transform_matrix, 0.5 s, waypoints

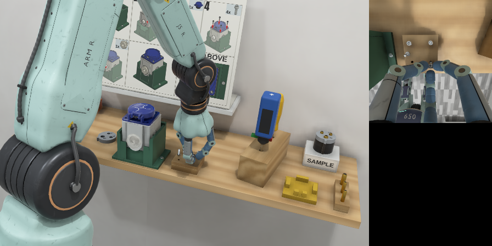R 365 -123 51, 21 0 -98, -49 -86 -11, 9, tips 0 -13 146, 11 7 146, -10 6 145. Base. Camera -482 -350 591, 85 26 -46, 32 -95 6
matrix: 0.844 -0.494 0.209 0.365 -0.506 -0.863 0.001 -0.123 0.180 -0.107 -0.978 0.051; gripper: 0.009; thumb: 0.000 -0.013 0.146; index: 0.011 0.007 0.146; middle: -0.010 0.006 0.145
base: 0.000 0.000 0.000

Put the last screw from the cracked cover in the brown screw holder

matrix: 0.844 -0.494 0.210 0.365 -0.506 -0.863 0.001 -0.123 0.180 -0.107 -0.978 0.046; gripper: 0.008; thumb: 0.000 -0.013 0.145; index: 0.011 0.006 0.145
